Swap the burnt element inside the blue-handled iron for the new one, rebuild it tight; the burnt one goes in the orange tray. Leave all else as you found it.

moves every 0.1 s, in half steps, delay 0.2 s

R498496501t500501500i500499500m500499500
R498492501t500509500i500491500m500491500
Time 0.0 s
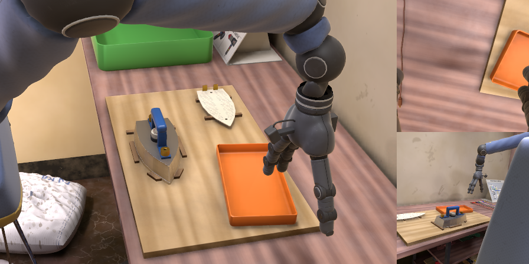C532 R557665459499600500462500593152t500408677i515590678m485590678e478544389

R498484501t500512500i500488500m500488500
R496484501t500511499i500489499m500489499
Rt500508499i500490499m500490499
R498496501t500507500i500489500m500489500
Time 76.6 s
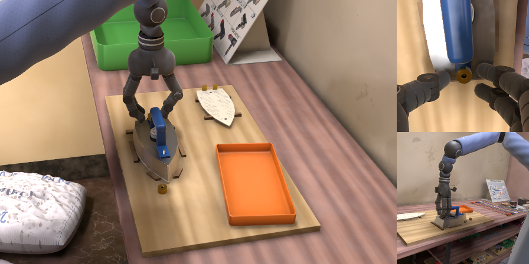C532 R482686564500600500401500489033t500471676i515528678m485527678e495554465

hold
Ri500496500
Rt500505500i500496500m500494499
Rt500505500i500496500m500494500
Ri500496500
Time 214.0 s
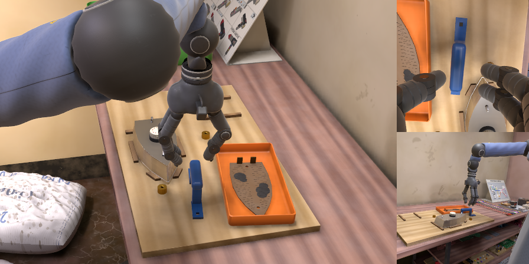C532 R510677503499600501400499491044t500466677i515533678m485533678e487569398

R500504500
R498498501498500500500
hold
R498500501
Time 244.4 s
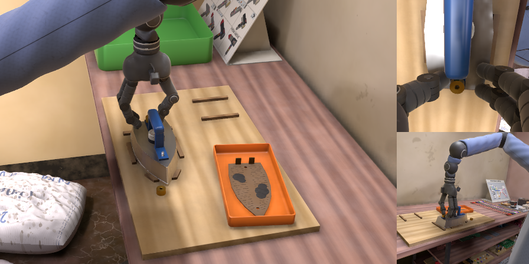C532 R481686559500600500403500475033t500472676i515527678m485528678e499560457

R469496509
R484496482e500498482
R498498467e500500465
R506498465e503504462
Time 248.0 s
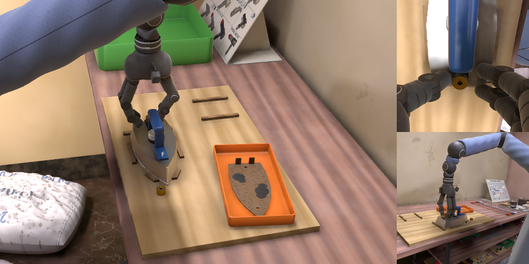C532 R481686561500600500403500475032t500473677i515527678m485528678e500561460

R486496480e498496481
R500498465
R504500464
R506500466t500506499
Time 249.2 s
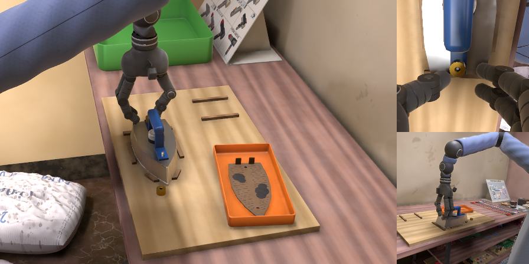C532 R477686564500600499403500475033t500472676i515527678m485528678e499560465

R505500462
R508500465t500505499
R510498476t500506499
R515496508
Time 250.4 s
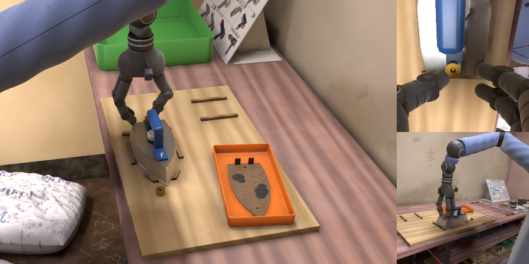C532 R477686562500600500403500475036t500469677i515527678m485528678e499560463

R510498476t500505499
R515496508t500505499
R515496539t500501500
R494500550e501498548
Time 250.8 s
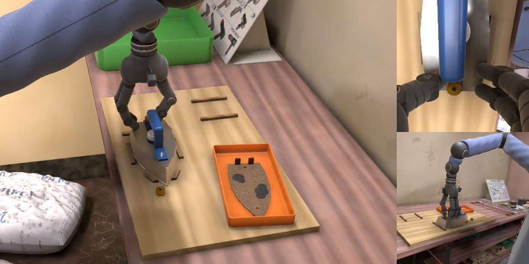C532 R479686556500600500403500475034t500471677i515527678m485528678e500561456

R470500540e499494541
R469496509
R484496482
R500498467
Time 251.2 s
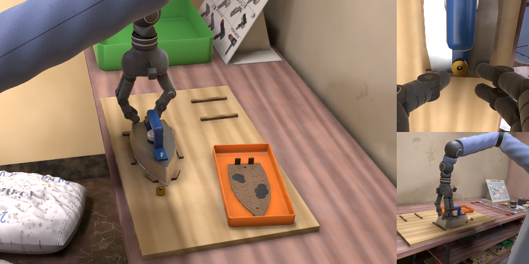C532 R477687565500600500403500475033t500472677i515527678m485528678e499560465

R506500465
R508500465
R510498476t500505499
R515496508
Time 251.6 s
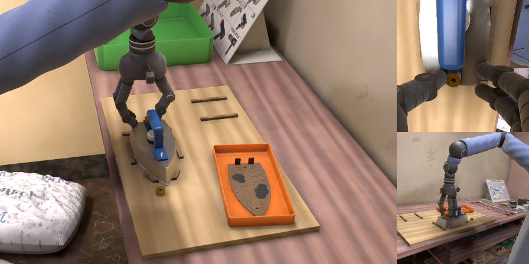C532 R478686557500600500403500475037t500468677i515527678m485528678e500561458

R515498539t500501499
R494500550e499498547
R470498540t500499500
R469496509
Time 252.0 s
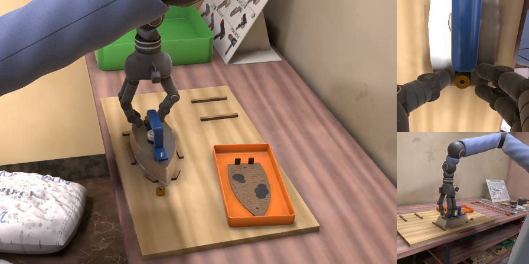C532 R481686561500600500403500475033t500472676i515527678m485528678e500561459

R484496482
R500498467
R506498465
R508500465t500504499
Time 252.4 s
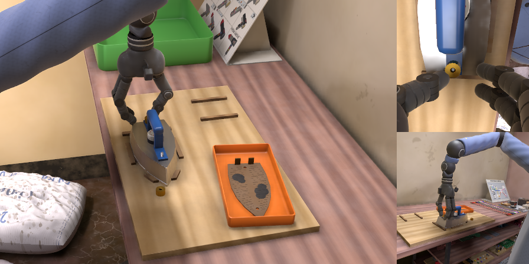C532 R476686562500600500403500475036t500469677i515527678m485528678e499560463

R510500476t500505499
R515498508t500505499
R515498539t500501500e501500531
R494498550e499496547
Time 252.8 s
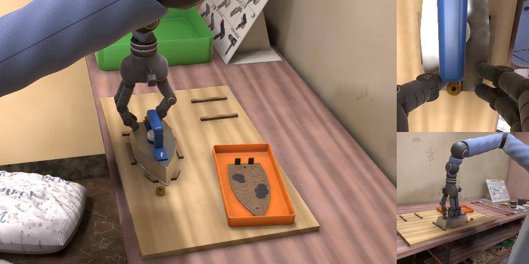C532 R480686557500600500403500475033t500472676i515527678m485528678e500561457

R470498540t500499500
R469496509
R486496482
R500498467
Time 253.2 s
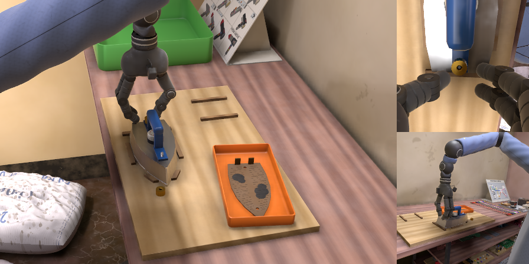C532 R477686564500600499403500475033t500471676i515527678m485528678e499560465

R506500465
R508500465
R510498476t500505499
R515498508t500504499
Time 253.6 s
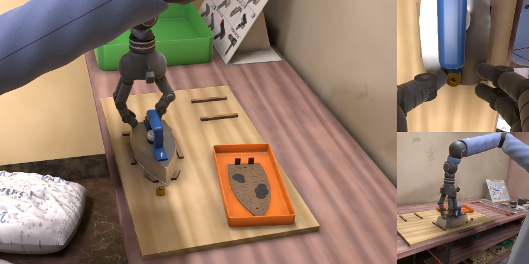C532 R478686557500600500403500475036t500468677i515527678m485528678e500561457

R518498537t500501500e501500529
R512498536
hold
hold
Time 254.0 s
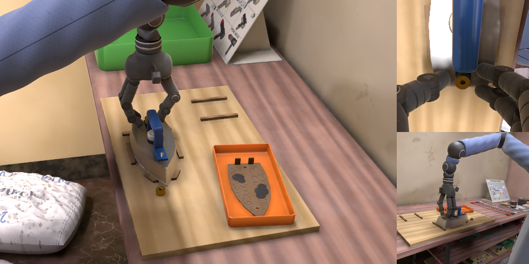C532 R481686561500600500403500475033t500472676i515527678m485528678e500561459

hold
hold
hold
R476500515
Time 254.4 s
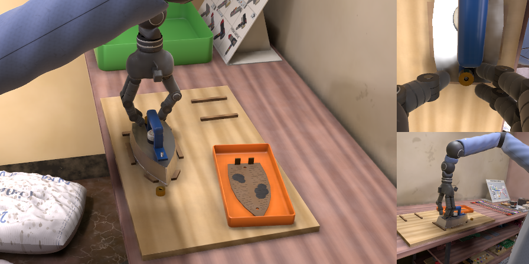C532 R482686561500600500403500475034t500471676i515527678m485528678e499561460

R460500523
R465498508
R483498484
R498498467
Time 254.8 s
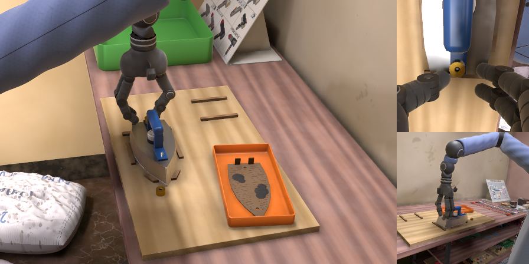C532 R477687564500600500403500475034t500471676i515527678m485528678e499561464

R505498462
R509498463
R512498476t500504499e501502471
R517498508t500504499e501500502
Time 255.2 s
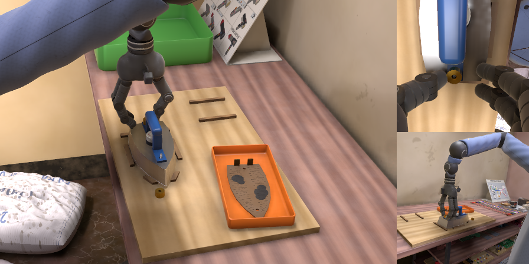C532 R477686558500600500403500474037t500468677i515527678m485528678e500561459

R515498539e503502531
R494500550t500499500e501502546
R470500538t500499500
R469496509
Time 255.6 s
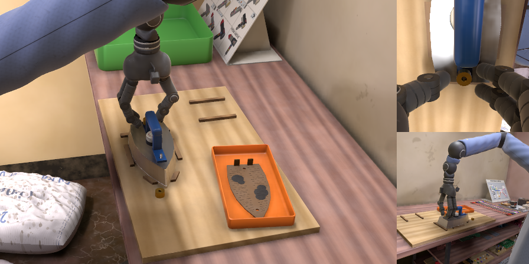C532 R480687560500600500403500475033t500472676i515527678m485528678e500561459

R484496482
R500496467
R506498465
R509500469
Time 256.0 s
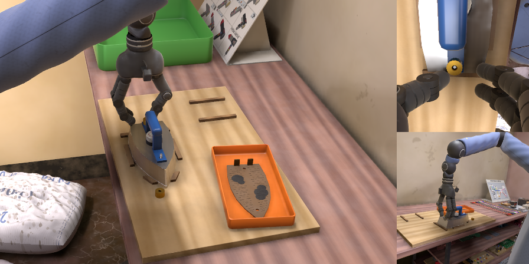C532 R476686561500600500403500475034t500471676i515527678m485528678e499560463

R511500478t500503500
R515498508t500504500
R514496538t500501500
R492498550e499496547
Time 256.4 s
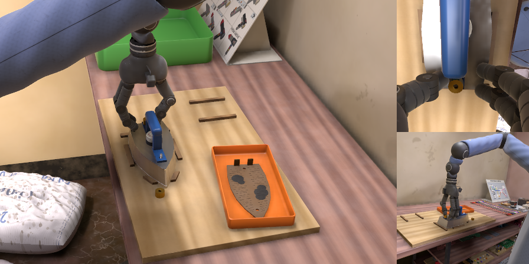C532 R479687556500600500403500475034t500471677i515527678m485528678e500561456

R470498540
R471496510
R486496482
R500498467
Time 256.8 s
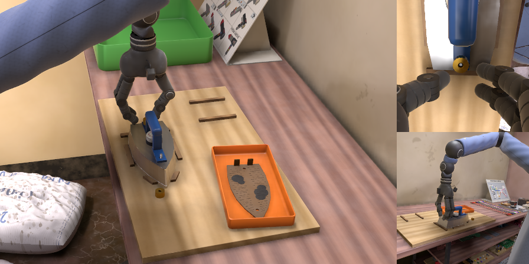C532 R476687564500600499403500475034t500471677i515527678m485528678e499560464

R506500465
R509500469
R511498478
R517498508500506500500t500503499
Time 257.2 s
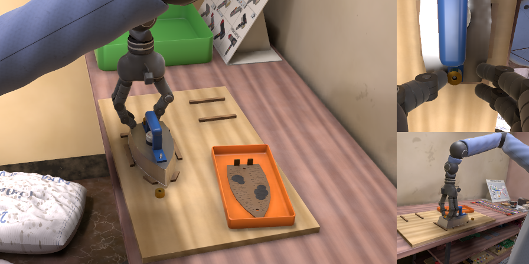C532 R478687557500600500403500475036t500469677i515527678m485528678e500561457

R520498536500512500500t500501500e504504528
R514498534
R505498515
hold
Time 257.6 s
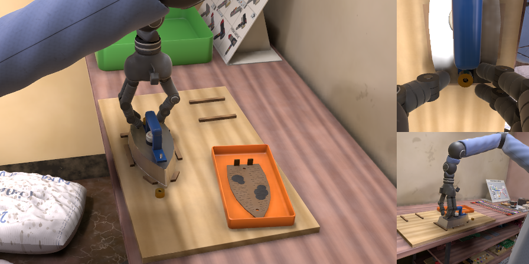C532 R481687561500600500402500480034t500471677i515527678m485528678e500561460

hold
hold
hold
R493498496500498500500t500509500i500491500m500491500
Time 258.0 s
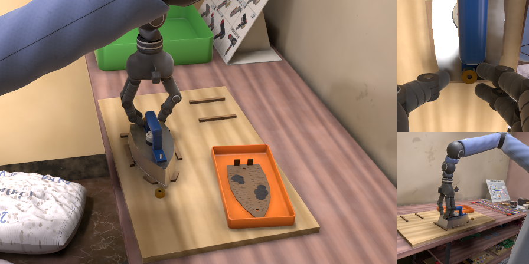C532 R482687560500600500402500480034t500471677i515527678m485528678e500561460

R490496489500496500500t500512500i500488500m500488500
Rt500513500i500488500m500487500
Rt500504499i500497499m500496499
R498498501500502500500t500512495i500490496m500490496
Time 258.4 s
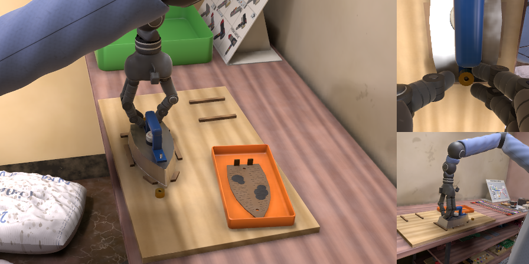C532 R481687559500600500402500478017t500480677i515519678m485520678e500561459

R498498501500504500500t500519491i500485494m500484493
Rt500521490i500483493m500482492
R498498501499506498500t500523488i500482492m500481491
R496498501499526498500i500483493m500480492
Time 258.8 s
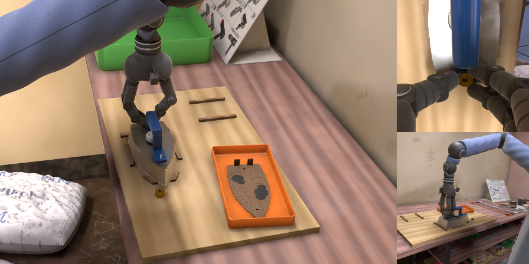C532 R481687559499600500402500480008t500484676i515514677m485517678e500562458

R496496501500544500500t500522489m500485494
R496496499502554500500e506512491
R496496499500556500500
R496496499500558500500
